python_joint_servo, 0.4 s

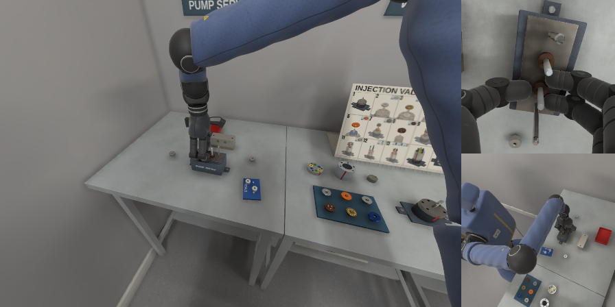R joints 123 8 -109 110 -65 26 18, 620 130 62, 0 0 -100, -100 10 0, 14, tips 0 -19 158, 15 17 159, -15 17 159. Torso joints 503. Base. Head 3 40. Camera 140 2 478, 76 4 -65, 5 -100 0
arm.servo_j([2.151, 0.140, -1.907, 1.922, -1.139, 0.450, 0.310])
arm.gripper.move(0.014)
arm.move_thumb(0.000, -0.019, 0.158)
arm.move_index(0.015, 0.017, 0.159)
arm.move_middle(-0.015, 0.017, 0.159)
torso.move(0.503)
base.move(0.000, 0.000, 0.000)
head.move(0.053, 0.701)

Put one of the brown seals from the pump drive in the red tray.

arm.servo_j([2.149, 0.140, -1.909, 1.922, -1.138, 0.446, 0.310])
arm.gripper.move(0.005)
arm.move_thumb(0.000, -0.014, 0.159)
arm.move_index(0.015, 0.013, 0.160)
arm.move_middle(-0.015, 0.013, 0.160)
head.move(0.055, 0.701)
